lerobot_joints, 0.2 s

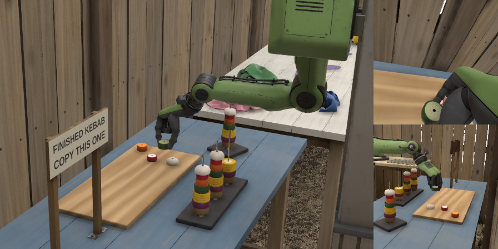R joints -6 15 98 -54 43, 465 -266 107, 12 17 -98, 85 -53 1, 19, tips 15 23 124, 15 70 125, 6 44 68, -10 41 59. Torso joints 925. Base. Camera -91 1356 802, 27 -90 -35, -95 -30 3
{"j1.pos": -6.4, "j2.pos": 14.9, "j3.pos": 97.5, "j4.pos": -54.2, "j5.pos": 42.6, "grip.pos": 20, "thumb_x.pos": 15.3, "thumb_y.pos": 22.7, "thumb_z.pos": 123.9, "index_x.pos": 15.3, "index_y.pos": 70.2, "index_z.pos": 125.4, "middle_x.pos": 6.0, "middle_y.pos": 43.7, "middle_z.pos": 67.6, "ring_x.pos": -10.1, "ring_y.pos": 41.1, "ring_z.pos": 58.9, "t1.pos": 924.9, "forward.pos": 0.0, "left.pos": 0.0, "turn_left.pos": 0.0}

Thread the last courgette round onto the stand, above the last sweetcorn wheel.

{"j1.pos": -13.9, "j2.pos": 17.6, "j3.pos": 110.1, "j4.pos": -59.8, "j5.pos": 46.3, "grip.pos": 5, "thumb_x.pos": 16.0, "thumb_y.pos": 31.2, "thumb_z.pos": 122.3, "index_x.pos": 16.3, "index_y.pos": 60.9, "index_z.pos": 123.5, "middle_x.pos": 6.0, "middle_y.pos": 43.7, "middle_z.pos": 65.4, "ring_x.pos": -10.1, "ring_y.pos": 41.5, "ring_z.pos": 56.9, "t1.pos": 924.9, "forward.pos": 0.0, "left.pos": 0.0, "turn_left.pos": 0.0}
